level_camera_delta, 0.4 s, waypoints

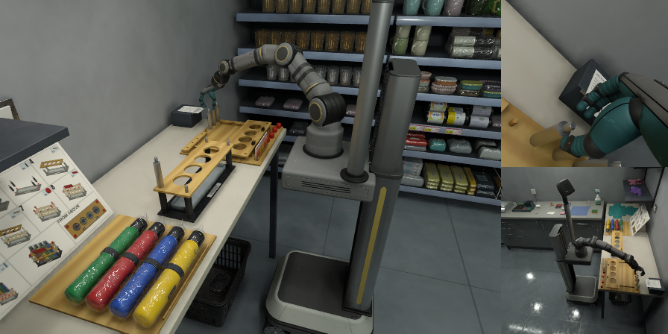R -207 551 1506, 0 100 0, -92 0 39, 36, tips 13 15 105, 18 63 105, 3 64 106. Base. Camera 1524, -1 51 86, 100 2 0

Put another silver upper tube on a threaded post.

R500544500500500500501t500500500i500500500m500500500
